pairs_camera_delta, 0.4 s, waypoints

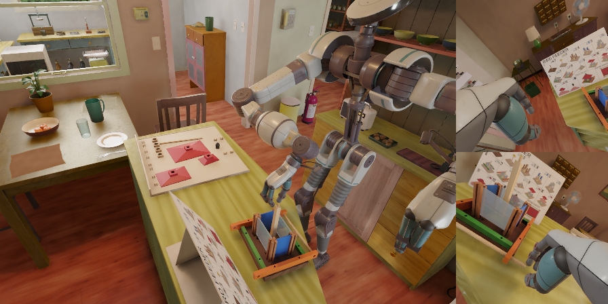R 197 200 1091, -3 83 55, -93 18 -31, 17, tips 22 40 153, 33 77 155, 9 76 155. L 394 194 574, -3 83 56, 77 -34 54, 15, tips 21 -33 153, 23 -83 155, 8 -54 93. Base. Camera 822, 2 -83 -56

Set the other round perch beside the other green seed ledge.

R: position x=+14 y=-6 z=+11 rotation rx=+0.2 ry=+0.0 rz=-0.1 thumb thumb_x=+0 thumb_y=-1 thumb_z=+1 index index_x=+0 index_y=+0 index_z=+0 middle middle_x=+0 middle_y=+0 middle_z=+0 | L: position x=+0 y=+1 z=+0 grip=-1 thumb thumb_x=+0 thumb_y=+0 thumb_z=+0 index index_x=+0 index_y=+1 index_z=+0 middle middle_x=+0 middle_y=+0 middle_z=+0 | base forward=+0 left=+0 turn_left=+0.0
